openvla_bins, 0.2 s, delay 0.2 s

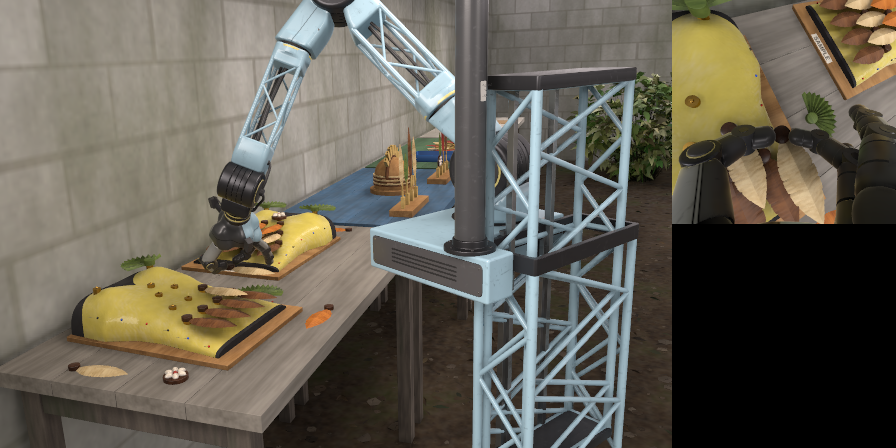R -257 98 1599, -20 65 73, 78 -34 52, 15, tips 0 -23 158, 30 94 177, 0 16 161, -30 94 177. Base. Camera 1399, -4 -97 -25

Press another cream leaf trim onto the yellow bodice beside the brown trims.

109 137 98 127 130 129 1 128 128 128 128 129 126 128 128 128 128 129 128 128 128 128
